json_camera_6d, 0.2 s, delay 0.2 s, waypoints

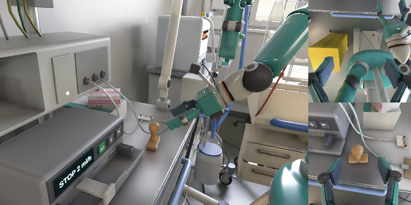R 53 43 612, -82 45 36, 20 -37 91, 71. L 135 -90 401, -5 92 38, 35 -34 87, 96. Camera 364, 5 -92 -38
{"right": {"position": [0.053, 0.043, 0.612], "rotation": [-0.537, -0.816, -0.215, 0.197, -0.369, 0.908], "gripper": 0.071}, "left": {"position": [0.135, -0.090, 0.401], "rotation": [-0.934, -0.180, 0.308, 0.353, -0.337, 0.873], "gripper": 0.096}}

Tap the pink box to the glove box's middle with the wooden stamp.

{"right": {"position": [0.046, 0.050, 0.610], "rotation": [-0.521, -0.824, -0.223, 0.190, -0.367, 0.911], "gripper": 0.071}, "left": {"position": [0.134, -0.090, 0.401], "rotation": [-0.934, -0.180, 0.308, 0.353, -0.337, 0.873], "gripper": 0.096}}
